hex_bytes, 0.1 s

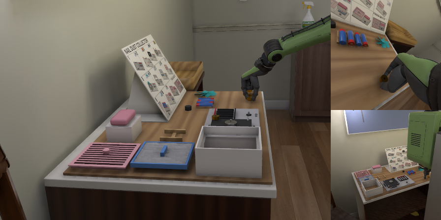R 320 433 1507, 0 100 0, -55 0 84, 10, tips 15 29 124, 16 64 125, 7 44 68, -10 40 59. Base. Camera 1238, -2 30 95, 100 6 0

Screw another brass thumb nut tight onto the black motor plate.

8097FE7B87FF7FF81DFFF8008008008008008008018017E9800800800800800800
